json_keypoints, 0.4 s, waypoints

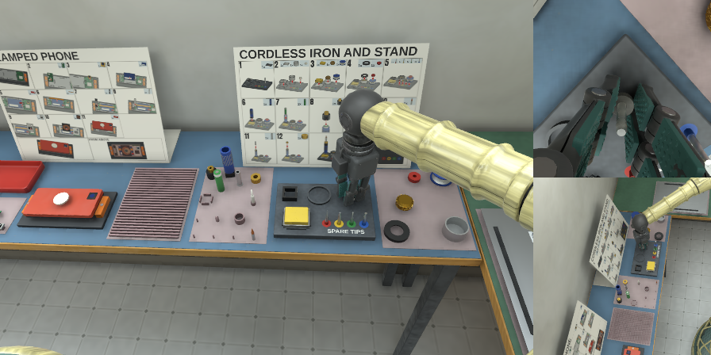R 756 -43 38, 0 1 -100, -58 -82 0, 17. Camera 181 -227 755, 54 39 -74, 52 -85 -7
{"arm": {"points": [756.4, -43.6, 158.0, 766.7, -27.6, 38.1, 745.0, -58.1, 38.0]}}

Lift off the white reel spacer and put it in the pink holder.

{"arm": {"points": [755.7, -43.6, 169.7, 760.9, -34.8, 49.7, 749.3, -51.1, 49.7]}}
